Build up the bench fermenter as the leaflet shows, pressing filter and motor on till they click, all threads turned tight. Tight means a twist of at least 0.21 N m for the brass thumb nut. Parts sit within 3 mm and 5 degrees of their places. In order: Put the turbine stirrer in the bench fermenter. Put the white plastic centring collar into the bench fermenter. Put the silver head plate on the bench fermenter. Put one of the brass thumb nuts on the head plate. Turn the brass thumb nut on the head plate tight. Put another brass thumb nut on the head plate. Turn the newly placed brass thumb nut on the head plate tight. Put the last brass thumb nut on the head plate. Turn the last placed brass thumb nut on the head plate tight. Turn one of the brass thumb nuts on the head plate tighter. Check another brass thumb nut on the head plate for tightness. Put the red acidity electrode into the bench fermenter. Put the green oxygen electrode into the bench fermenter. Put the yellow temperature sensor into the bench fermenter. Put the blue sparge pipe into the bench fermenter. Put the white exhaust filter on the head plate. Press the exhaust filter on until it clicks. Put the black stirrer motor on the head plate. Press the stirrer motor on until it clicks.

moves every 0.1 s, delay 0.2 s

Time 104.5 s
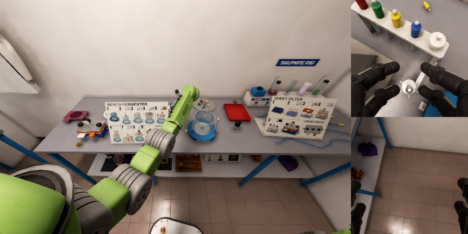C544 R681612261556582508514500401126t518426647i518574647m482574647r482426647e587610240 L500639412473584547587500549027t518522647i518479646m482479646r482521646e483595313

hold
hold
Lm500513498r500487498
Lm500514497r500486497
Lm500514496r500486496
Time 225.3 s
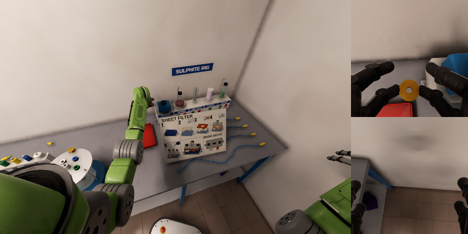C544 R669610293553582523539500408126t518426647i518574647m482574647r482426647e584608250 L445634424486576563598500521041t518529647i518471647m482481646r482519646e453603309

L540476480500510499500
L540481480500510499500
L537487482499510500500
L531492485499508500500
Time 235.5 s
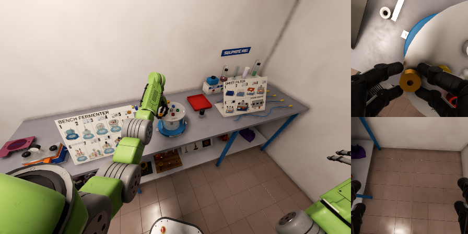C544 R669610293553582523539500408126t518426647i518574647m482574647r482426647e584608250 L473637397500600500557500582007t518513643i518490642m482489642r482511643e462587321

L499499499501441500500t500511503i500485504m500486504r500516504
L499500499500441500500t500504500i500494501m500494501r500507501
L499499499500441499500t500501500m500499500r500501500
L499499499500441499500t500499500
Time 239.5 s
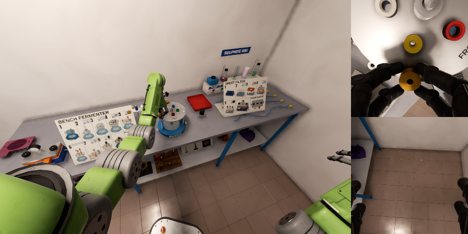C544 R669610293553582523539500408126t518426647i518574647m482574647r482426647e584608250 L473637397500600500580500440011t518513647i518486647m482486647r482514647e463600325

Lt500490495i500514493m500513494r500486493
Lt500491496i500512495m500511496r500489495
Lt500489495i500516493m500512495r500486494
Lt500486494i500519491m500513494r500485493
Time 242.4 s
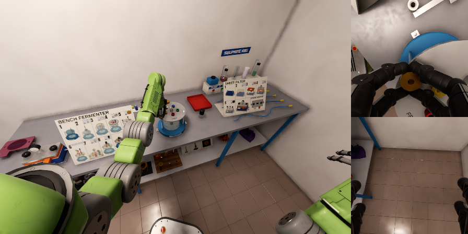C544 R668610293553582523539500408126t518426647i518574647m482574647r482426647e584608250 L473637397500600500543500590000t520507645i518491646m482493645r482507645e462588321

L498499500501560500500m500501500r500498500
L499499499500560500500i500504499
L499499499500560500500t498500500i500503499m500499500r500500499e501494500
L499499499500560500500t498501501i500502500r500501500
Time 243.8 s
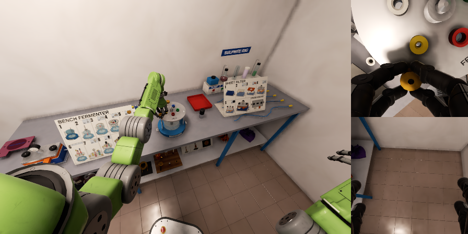C544 R669609293553582523539500408126t518426647i518574647m482574647r482426647e585608250 L473636397500600501587500451002t520508646i518489646m482489646r482508645e462581320

Lr500507501
Lt499501500m500499500r500502500
hold
L498500499500487500500r500499500
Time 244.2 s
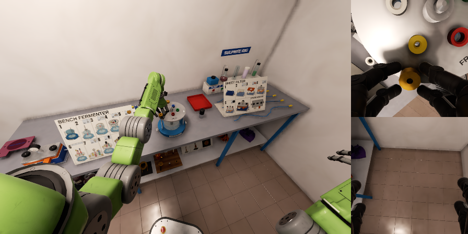C544 R668609293553582523539500408126t518426647i518574647m482574647r482426647e584608250 L473636397500600501587500451024t518521646i518481646m482481647r482520646e462582320

L498500499500464500500
L499500498500447500500
L500499498500441500500
L500499499500440499500
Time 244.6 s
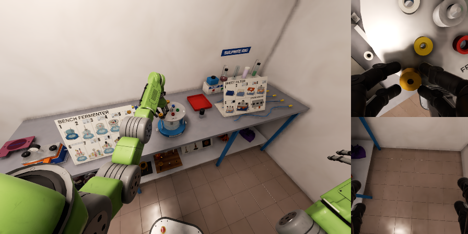C544 R669609293553582523539500408126t518426647i518574647m482574647r482426647e584608250 L473636397500600501596500473023t518520646i518481646m482481647r482520646e462583320

L499499499500440499500
L498499499500440500500
L499499499500440500500
L499499498500440500500
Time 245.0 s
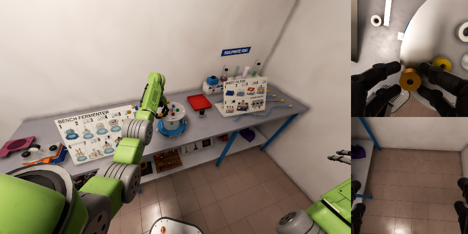C544 R669609293553582523539500408126t518426647i518574647m482574647r482426647e584608250 L473636397500600500583500556023t518520646i518481646m482481647r482520646e462587321

L499500498500440500500
L499499499500441500500
L499499499500441500500
L499499499500440500500
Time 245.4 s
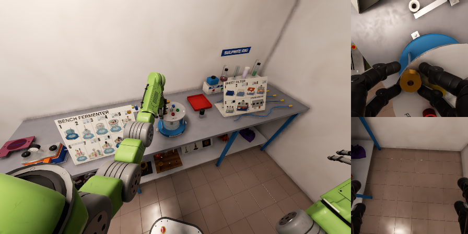C544 R669609293553582523539500408126t518426647i518574647m482574647r482426647e584608250 L473636397500600500498500600023t518520646i518481646m482481647r482520646e462592322

L499500499500440500500
L499499499501440499500
L499499498501441499500
L499499498500441500500
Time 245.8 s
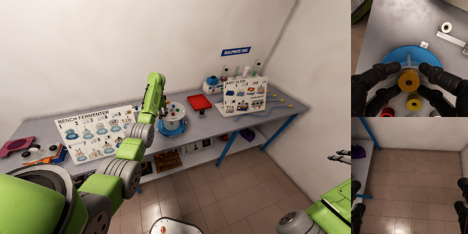C544 R669609293553582523539500408126t518426647i518574647m482574647r482426647e584608250 L473636397500600500422500562023t518520646i518481646m482481647r482520646e463596323

L499499498499440500500
L499500499500440499500
L499499499500440499500
L499499498500440500500
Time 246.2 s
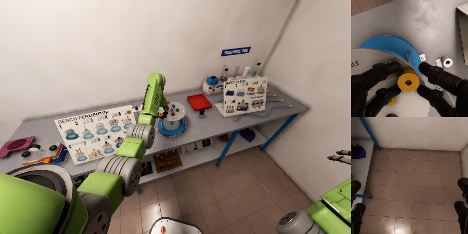C544 R669609293553582523539500408126t518426647i518574647m482574647r482426647e584608250 L473636397500600500400500491023t518520646i518481646m482481647r482520646e463597324

L499498498500440500500
L499500498500440500500
L499499499500440500500
L499499498500441500500
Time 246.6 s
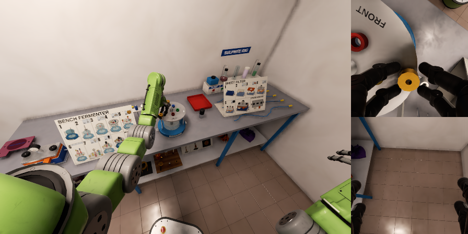C544 R669609293553582523539500408126t518426647i518574647m482574647r482426647e584608250 L473636397500600500444500417023t518520646i518481646m482481647r482520646e463599324

L499498498501441499500
L499499498501440499500
L498499499500440500500
L498499498500453500500
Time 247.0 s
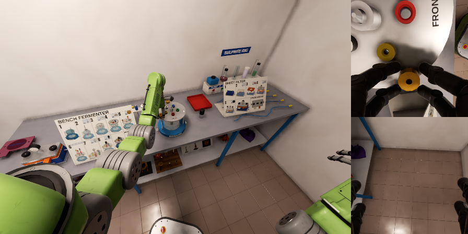C544 R669609293553582523539500408126t518426647i518574647m482574647r482426647e584608250 L473636397500600500538500407023t518520646i518481646m482481647r482520646e463600325

L499499498500477500500
hold
hold
hold
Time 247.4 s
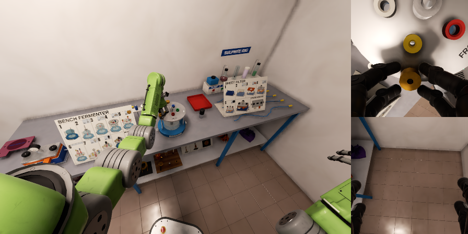C544 R669609293553582523539500408126t518426647i518574647m482574647r482426647e584608250 L473636397500600500580500440023t518520646i518481646m482481647r482520646e463600325

Lt500496500i500504500m500505500r500495500
hold
Lt500496500i500504500m500505500
Lt500496500i500504500m500505500r500495500
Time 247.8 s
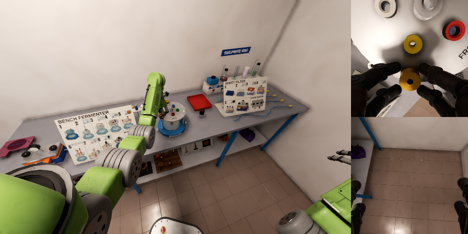C544 R669609293553582523539500408126t518426647i518574647m482574647r482426647e584608250 L473636397500600500580500439019t518518646i518482646m482483647r482518647e463600325

Lt500496500i500504500m500505500r500495500
Lt500496500i500504500
Lt500499500i500501500r500499500
Lt500489495i500516493m500516492r500484492
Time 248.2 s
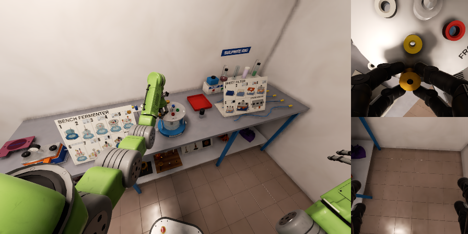C544 R669609293553582523539500408126t518426647i518574647m482574647r482426647e584608250 L473636397500600500580500439010t518513646i518487646m482488647r482512647e463600325

Lt500482491i500526487m500526486r500474486
Lt500488494i500518491m500517491r500483491
L498498498501512500500t500489495i500515492m500517491r500484492
L499498498501536500500t500491496i500513494m500513493r500487494
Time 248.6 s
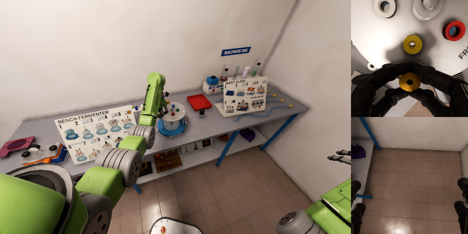C544 R669609293553582523539500408126t518426647i518574647m482574647r482426647e584608250 L473637397500600500579500439000t519507644i518494644m482495644r482505644e463600325

L499498498500553500500t499492497i500511495m500511495r500489496
L499498498499559500500m500510495
L499498498500560500500
L499499497500560500500t499493497i500511495m500509495r500490495
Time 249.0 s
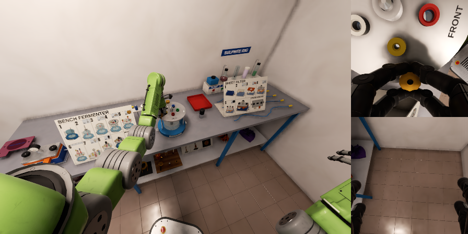C544 R669609293553582523539500408126t518426647i518574647m482574647r482426647e584608250 L473637397500600500536500407000t519507645i518493644m482496644r482504644e463600324

L499499497500560500500t499495498i500508497m500507497r500493497
L499499497500560501500t499497499i500506498m500504498r500496498
L498499497500560501500t499498499i500504499m500502499r500498499
L498499498500560500500t499499500i500503499m500501499r500499500
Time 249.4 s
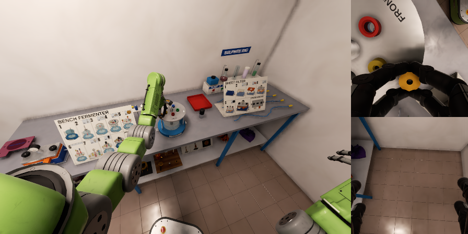C544 R669609293553582523539500408126t518426647i518574647m482574647r482426647e584608249 L473636397500600500442500419000t519507645i518492645m482495645r482504644e463599324

L498499498500560500500t499500500i500502500m500501500r500501501
L498499497500560500500t499501500i500501500m500499500r500502501
L498500498500560501500
L498500498500559501500t499501501i500501500m500499501r500502501
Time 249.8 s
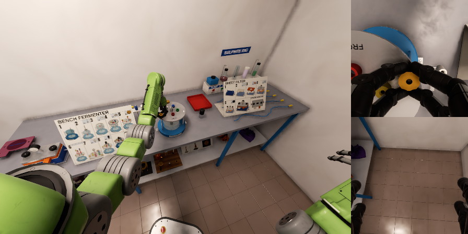C544 R668609293553582523539500408126t518426647i518574647m482574647r482426647e584608249 L473636397500600501400500494000t519507645i518491646m482494645r482505645e462597323

L498499497500560500500i500501500m500498501
L498500497500560500500r500502501
L498500498500560500500t500501500
L498500498500560501500
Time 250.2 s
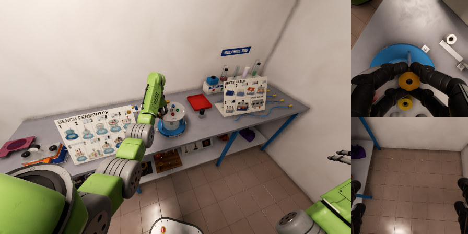C544 R668609293553582523539500408126t518426647i518574647m482574647r482426647e584608250 L473636397500600500431500573001t519508646i518490646m482493646r482507646e462595323

L498500498500560501500r500501500
L498500498500560500500
L498500499500560500500e499495499
L498500499500560500500
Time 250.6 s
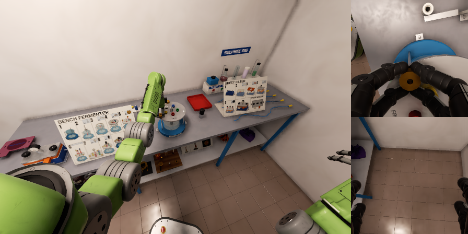C544 R668609293553582523539500408126t518426647i518574647m482574647r482426647e584608250 L473636397500600500501500600002t519509646i518491646m482492646r482508646e462592322

L498500499500560500500m500499500
L498500499500560500500
L498500499500560500500
L498500499501560500500
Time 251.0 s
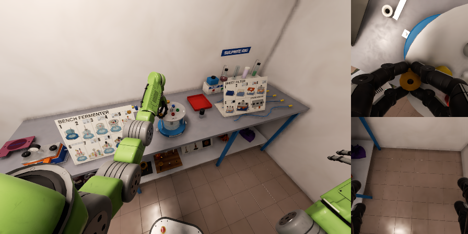C544 R669609293553582523539500408126t518426647i518574647m482574647r482426647e584608250 L473636397500600500584500554002t519509646i518491646m482492646r482509646e462588322

L499500499501560500500
L499500498500560500500
L499500498500546500500
L499500498500523500500r500499500
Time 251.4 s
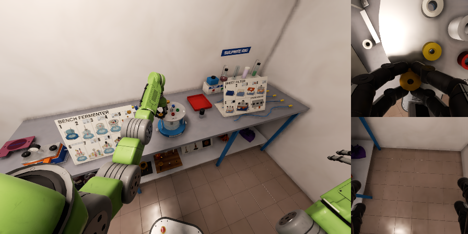C544 R669609293553582523539500408126t518426647i518574647m482574647r482426647e584608250 L473636397500600501598500480002t519509646i518491646m482492646r482509646e462585321

hold
Lm500501500
hold
Lt499501500m500499500r500501500
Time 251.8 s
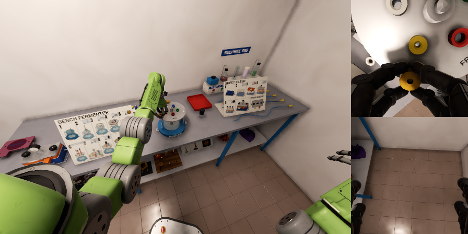C544 R669609293553582523539500408126t518426647i518574647m482574647r482426647e584608250 L473636397500600501587500451002t519509646i518491646m482492646r482509646e462583320

Lt499505500i500496500m500495500r500504500
Lt499509501i500492501m500490501r500509501
Lt499510501i500490501m500490501r500510501
L499499498500500500500t500508500i500492500
L499499499t500504500i500496500r500504500
Lt500501500
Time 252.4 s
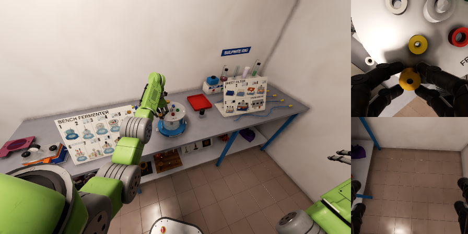C544 R669609293553582523539500408126t518426647i518574647m482574647r482426647e584608250 L473637397500600500587500451019t518518647i518483647m482483647r482517647e462583320

hold
L499499499500487500500
L499499499500464500500
L499499499500448500500
L499500498500442499500
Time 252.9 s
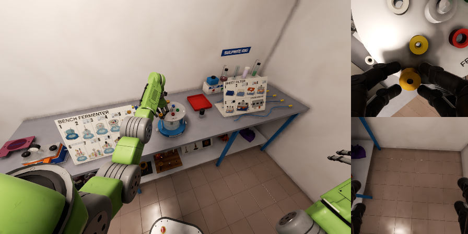C544 R669609293553582523539500408126t518426647i518574647m482574647r482426647e584608250 L473637397500600500590500457023t518520646i518480647m482481647r482520647e462583320

L499499498501441499500
L499499498500441500500
L499499499500441500500
L499499499500441500500
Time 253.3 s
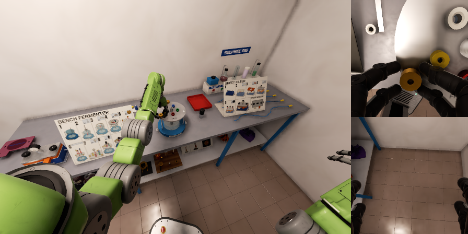C544 R669609293553582523539500408126t518426647i518574647m482574647r482426647e584608250 L473637397500600500593500536023t518520646i518480647m482481647r482520647e462588321

L499500499500442500500
L499500499500441500500
L499499499500441500500
L499499498500441500500
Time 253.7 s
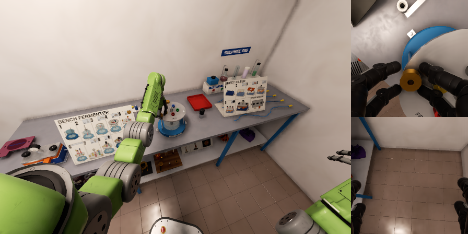C544 R669609293553582523539500408126t518426647i518574647m482574647r482426647e584608250 L473637397500600500523500597023t518520646i518480647m482481647r482520647e462592322

L499499498500441500500
L499499499500442500500
L499499499500442500500
L499500499501441499500
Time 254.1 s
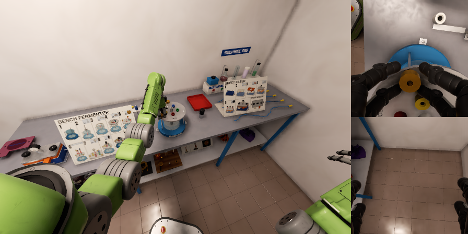C544 R669609293553582523539500408126t518426647i518574647m482574647r482426647e584608250 L473637397500600500441500581023t518520646i518480647m482481647r482520647e463595323

L499499499501441499500
L499499498500441499500
L499499498500441500500
L499500498500441500500
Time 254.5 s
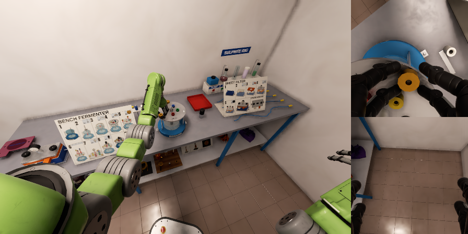C544 R669609293553582523539500408126t518426647i518574647m482574647r482426647e584608250 L473637397500600501400500507023t518520646i518480647m482481647r482520647e463598324

L499499499500441500500
L499499499500441499500
L499499498500442499500
L498499498500442499500
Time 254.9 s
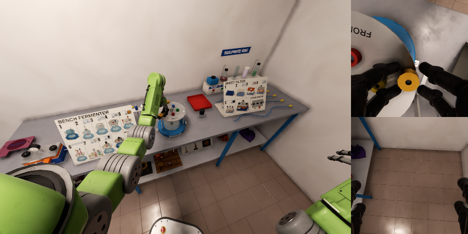C544 R669609293553582523539500408126t518426647i518574647m482574647r482426647e584608250 L473637397499600500423500437023t518520646i518480647m482481647r482520647e463599324

L499499498500441500500
L499499498500441500500
L499499498500441500500
L499499499501441500500
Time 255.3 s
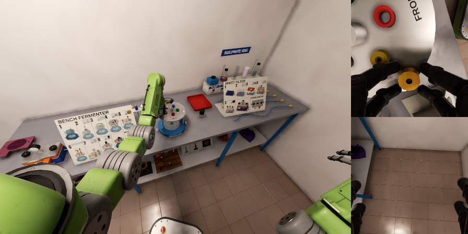C544 R669609293553582523539500408126t518426647i518574647m482574647r482426647e584608250 L473637397500600500498500400023t518520646i518480647m482481647r482520647e463600325

L499499498501454500500
L499499498500477499500
hold
L498498498500500500500
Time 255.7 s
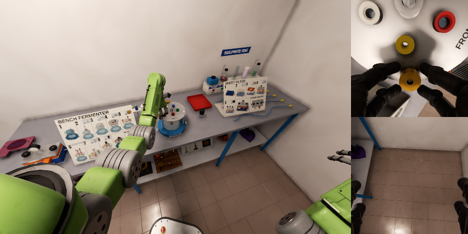C544 R669609293553582523539500408126t518426647i518574647m482574647r482426647e584608250 L473637397500600500573501431023t518520646i518480647m482481647r482520647e463600325

hold
L499499498
Lt500495500i500506500m500506500r500494500
hold
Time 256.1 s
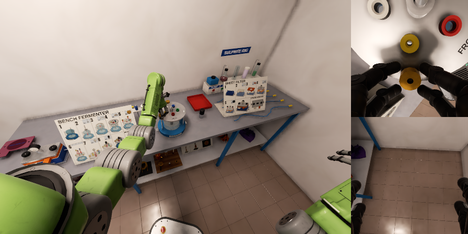C544 R669609293553582523539500408126t518426647i518574647m482574647r482426647e584608250 L473637397500600500574500432023t518520646i518480647m482481647r482520647e463600325

Lt500495500i500506500m500506500r500494500
Lt500495500i500506500m500505500r500494500
Lt500495500
Lt500497499i500506498m500506498r500494498
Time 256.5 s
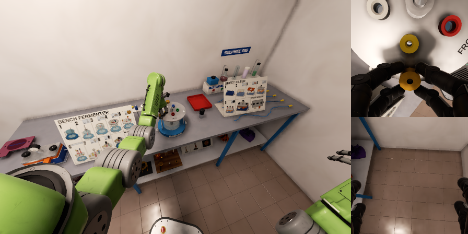C544 R669609293553582523539500408126t518426647i518574647m482574647r482426647e584608250 L473637397500600500574500432012t518515647i518486647m482487647r482514647e463600325

Lt500491495i500514493m500514493r500487493
Lt500493496i500511494m500511495r500490495
L499498499500513500500m500506497r500493497
L499498499500536500500t500491496i500513494m500506497r500489495
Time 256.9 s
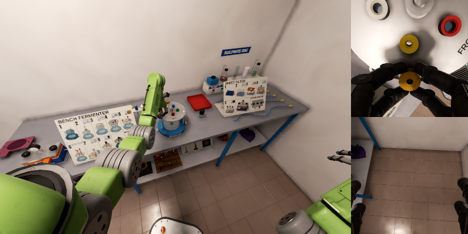C544 R669609293553582523539500408126t518426647i518574647m482574647r482426647e584608250 L473637397500600500574500432005t518512646i518490646m482494644r482508645e463600325

L499498498501553500500t500488495i500518491m500511495r500484492
L499498498501560500500t500485493i500522488m500515492r500480489
L499498498500560500500t500485492i500524487m500520488r500479488
L499498498500560500500t499485492i500526486m500521487r500478487
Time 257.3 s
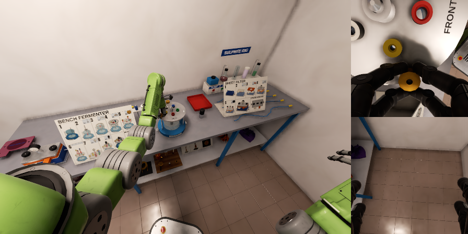C544 R669609293553582523539500408126t518426647i518574647m482574647r482426647e584608250 L473637397500600501516501401003t519510645i518490645m482495644r482506644e463600324

L499497498500560500500t499490495i500522488m500520489r500480489
L498497497500560500500t499492496i500520489m500518490r500481490
L498497497500560501500i500519490m500517491r500483491
L498497498500560501500t499493496i500518490m500516491r500484491
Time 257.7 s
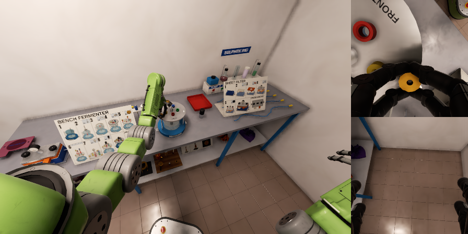C544 R668609293553582523539500408126t518426647i518574647m482574647r482426647e584608249 L473637397500600500443500418000t519505643i518493645m482495644r482506644e463600324

L498497497500560500500t499494497i500517491m500515492r500485492
L498497497500560500500i500516492m500514493
L498498498500560500500t499495497r500486492
L498497498500560501500i500515492m500513493r500486493
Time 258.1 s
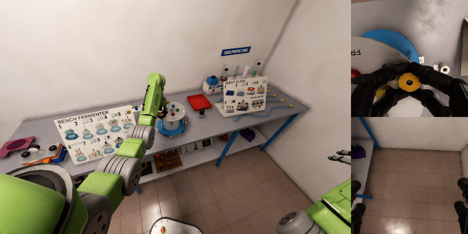C544 R668609293553582523539500408126t518426647i518574647m482574647r482426647e584608249 L473637397500600501400500492000t519505643i518493645m482495644r482506644e462598323

L497497498500560501500
L497498498500560500500
L497498498500560500500t499494497i500516491m500514492r500485492
L497497498500560500500
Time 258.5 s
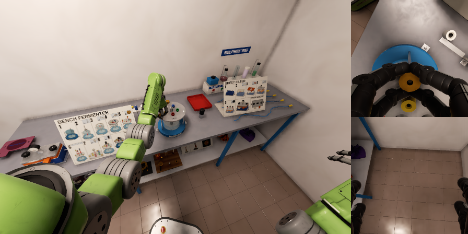C544 R668609293553582523539500408126t518426647i518574647m482574647r482426647e584608249 L473637397500600500430500572000t519506643i518493645m482495644r482506644e462596322

L497497498500560501500t499493496i500517491m500515492r500483491
L497497499501560501500
L497497499501560500500
L497497499500559500500t499492496i500518490m500516491e500492500
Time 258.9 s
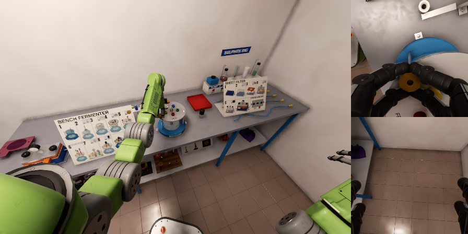C544 R668609293553582523539500408126t518426647i518574647m482574647r482426647e584608249 L473637397500600500522500598000t519506643i518493645m482495644r482507644e462592321

L498497499500560500500t499491496i500519490m500517491r500482490
L498497499500560500500r500481490
L498497499501560500500
L498497499501560500500
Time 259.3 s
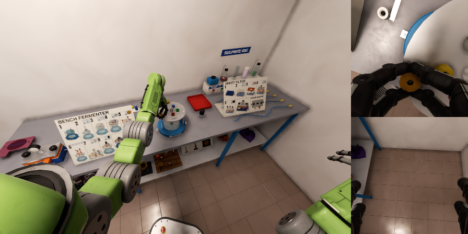C544 R669610293553582523539500408126t518426647i518574647m482574647r482426647e584608249 L473637397500600500589500546000t519506643i518494645m482496644r482507644e462589321

L499497499501560500500t499493496i500517491m500515492r500483491
L499497499500560500500t499493497i500515492m500513493r500484492
L499497498500547500500t499494497r500485492
L499497498500523500500i500514492m500512494r500486493
